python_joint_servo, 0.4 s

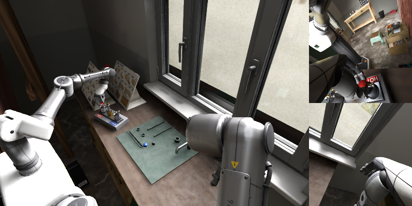R joints 85 109 -45 102 -89 98 -137, 455 -480 1224, 0 1 -100, 88 -48 0, 104, tips 9 -10 133, 25 112 135, 7 113 135, -11 113 131. L joints 82 68 -88 54 123 -115 -151, 581 563 913, 0 -1 -100, 91 42 0, 17, tips 16 -33 135, 26 -66 135, 6 -67 135, -11 -47 60. Torso joints 620. Base. Camera 101 -566 1690, 55 61 -57, 71 -70 -5
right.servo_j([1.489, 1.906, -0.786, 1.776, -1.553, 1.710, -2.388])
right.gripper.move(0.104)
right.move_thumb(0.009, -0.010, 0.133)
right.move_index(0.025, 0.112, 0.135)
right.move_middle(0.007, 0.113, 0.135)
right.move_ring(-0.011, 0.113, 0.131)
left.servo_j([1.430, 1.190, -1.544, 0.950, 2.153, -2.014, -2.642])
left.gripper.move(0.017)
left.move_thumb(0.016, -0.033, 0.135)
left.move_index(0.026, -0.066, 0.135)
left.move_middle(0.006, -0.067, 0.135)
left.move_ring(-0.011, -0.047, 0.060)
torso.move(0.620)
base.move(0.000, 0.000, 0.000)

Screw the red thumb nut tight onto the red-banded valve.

right.servo_j([1.488, 1.907, -0.787, 1.777, -1.553, 1.707, -2.387])
left.servo_j([1.458, 1.175, -1.603, 0.940, 2.163, -2.006, -2.673])
left.gripper.move(0.020)
left.move_thumb(0.016, -0.032, 0.135)
left.move_index(0.026, -0.067, 0.135)
left.move_middle(0.006, -0.068, 0.135)
